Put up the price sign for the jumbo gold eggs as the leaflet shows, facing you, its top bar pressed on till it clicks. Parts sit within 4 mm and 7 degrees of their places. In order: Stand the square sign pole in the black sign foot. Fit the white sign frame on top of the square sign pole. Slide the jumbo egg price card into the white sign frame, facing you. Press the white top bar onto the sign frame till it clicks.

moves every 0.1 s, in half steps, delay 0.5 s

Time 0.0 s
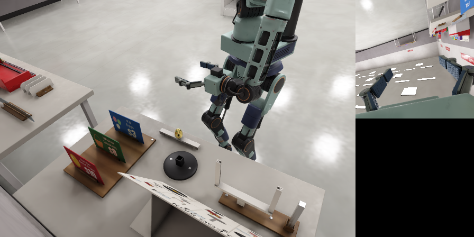C542 R501624459429507570430500429138e573540439

hold
B503500505
B511501517
B522502533
B532504548
B539505559
B543506566
B543506566
B541506564
B536504555
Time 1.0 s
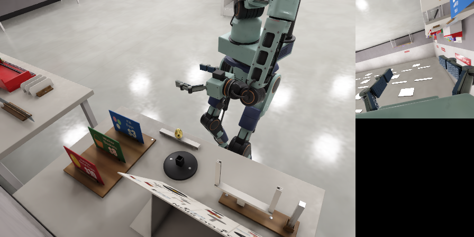C542 R501624447423507563437500423138e575540433

B528503543
B518502528
hold
hold
hold
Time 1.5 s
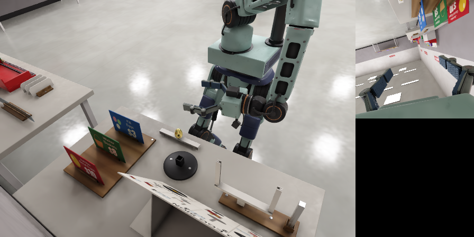C542 R506624414410507543457500410138e580540419

hold
hold
hold
R504500495497502499460
R510502489492506498460
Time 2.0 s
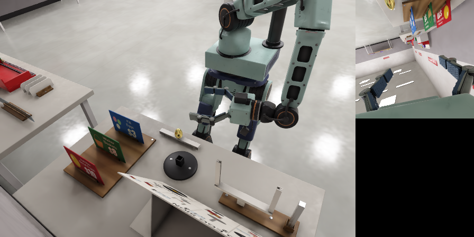C542 R508624408408507539461500408138e582540416

R518504480483510496460
R525504473477514493460
R533504466473516491460
R535504462471518492460
R535506462469518491461
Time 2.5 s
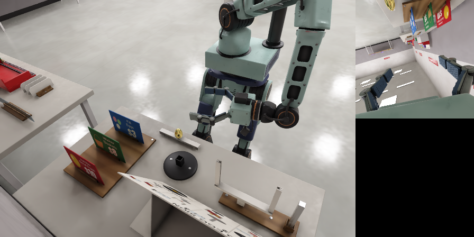C542 R509625407409509540459498409130e582539416

R535506462469518491500
R535506462469518491500
R537506461469518491500
R537506461470518490500
R536506459470518490500
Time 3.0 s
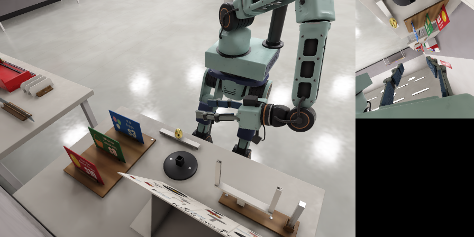C542 R517626398416525549446481418067e579538416

R536506459469518491500
R537506461469518491500
R537506461469518491500
R534506460469518491500
R534504460469518491500
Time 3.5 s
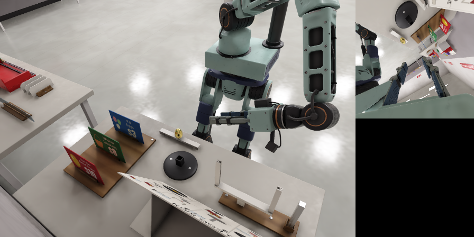C542 R528628386430549552430464439050e576535416

R536504459469518491500
R537506461470518490500
R536506459469518488500
R536506459468520489500
R537504461469520491500
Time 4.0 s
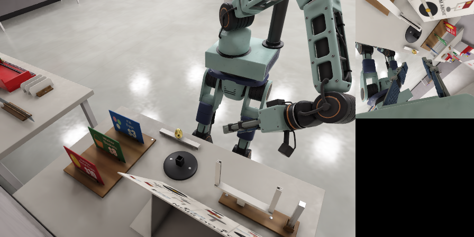C542 R538629375443569545418455465050e574533417

R537504461469518491500
R536504459469518491500
R536504459470518490500
R538506458469518491500
R536506459469518491500
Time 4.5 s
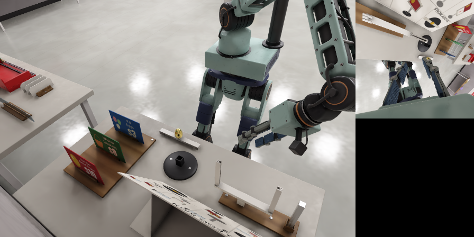C542 R548631364458585532410457494050e572529420

R536504459469518491500
R535504457468518489500
R536504459468518489500
R536504459469518491500
R536506459469518491500
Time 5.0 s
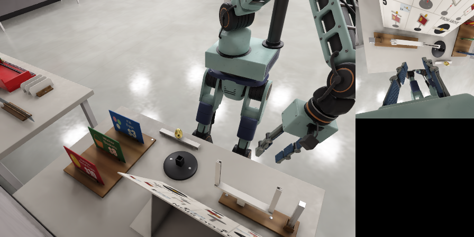C542 R557632354468594514408466519050e573526422

R536506459469516491500
R532506461471516492500
R524510466477514493500
R518514475483510496500
R507516484491504496500
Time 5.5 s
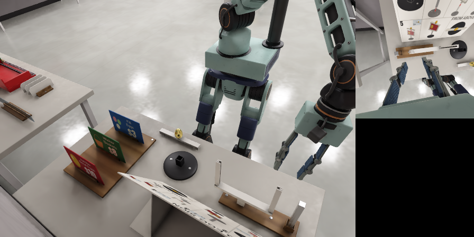C542 R568633341478597487412486545050e576523427

R499518491
R495512496
hold
hold
R500500500
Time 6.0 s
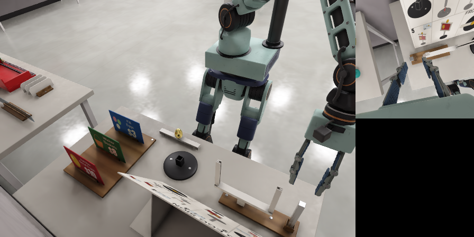C542 R574636334481594472417500556050e581524427

hold
hold
hold
R504512500
R508524497501500502486
R507538493
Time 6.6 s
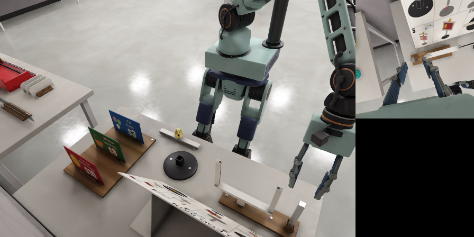C542 R574638333481594472417500555050e580525427

R504546491500498500500
R498546489
R494544487
R492544486
R490544487
R494536490
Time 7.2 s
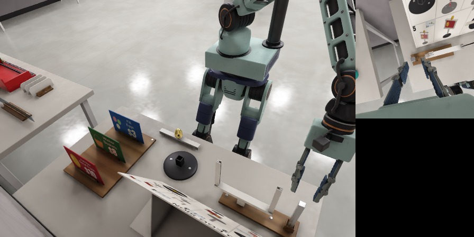C542 R575644332481594472417499555036e582529423

R495528491
hold
R497504499
hold
R500500500498500501464
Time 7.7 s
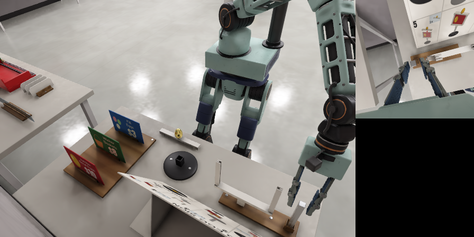C542 R573656329481594472416499555036e582537417

hold
R500500500500500500500
R500500500
hold
hold
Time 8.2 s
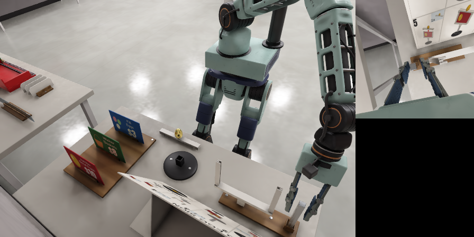C542 R573659328481594472416500555036e582539417

hold
hold
R500486500
R500470500
R499448503
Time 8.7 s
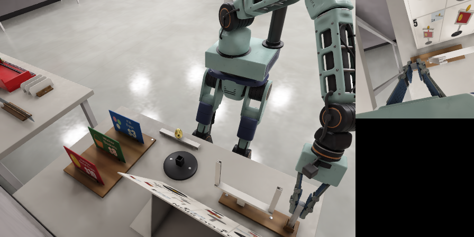C542 R573659328481594471416500555015e582539417

R501434509e502462527
R502432527
R504444549
R488460564
R468474574
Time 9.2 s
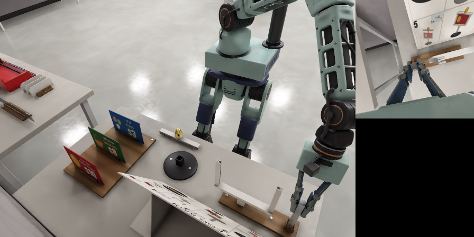C542 R573655328481594471416500555015e581535419

R444486577
R427492576
R416498573
R414500570
R413500568
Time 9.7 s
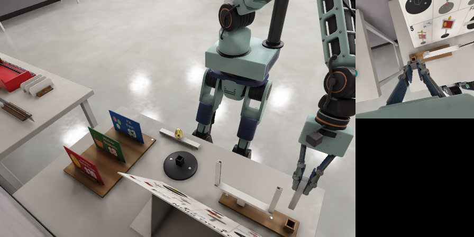C542 R571640340481594471416500555015e581520432

R413500568
R413500568
R413500568
R413498568
R413498568501502502500
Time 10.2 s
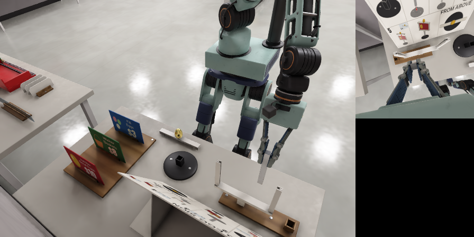C542 R550638360481594471416500555015e569508441

R413500568
R412500566
R407500562
R406500553
R411500534
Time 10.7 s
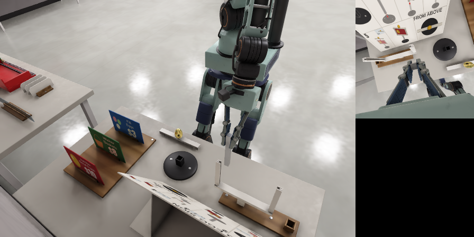C542 R525638378481594471416500555015e554502449

R420500514
R434508496
R452516487
R473522491
R492522498
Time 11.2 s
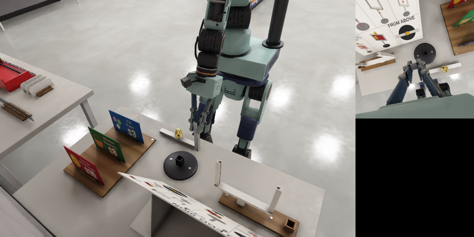C542 R501638394481594471417500555015e536499457

R500514500
hold
hold
hold
hold
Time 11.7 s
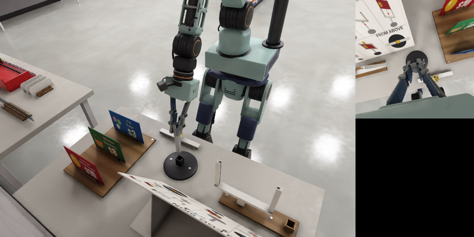C542 R487642393481594472417500555015e527503453

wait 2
R500500500
R501502497
R500504496
R500506493
R500508493
R500510496500498500500
R501510497
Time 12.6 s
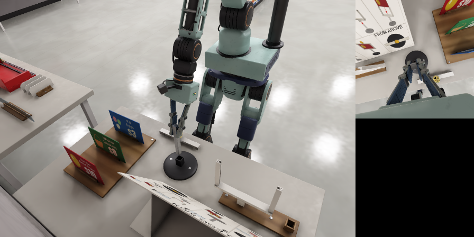C542 R488644393480594472417499555015e527504453

R502510499
R500510500
R500512500
R500512500
R500510500
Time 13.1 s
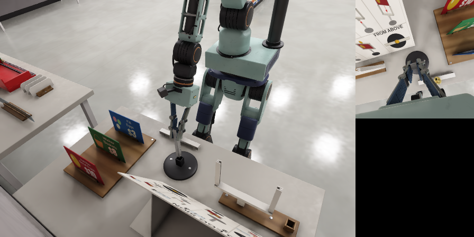C542 R488646392481594471416499555015e526505450

R500510500
R500510500
R500512500
R500512500
R500510500
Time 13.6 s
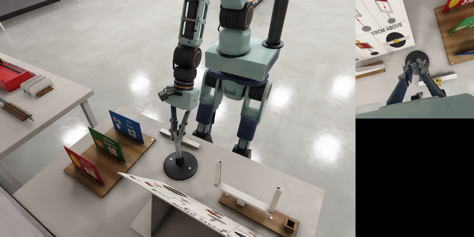C542 R488649391481594471416499555015e525507448

R500510500
R500510500
R500510500
R500510500
R500512500
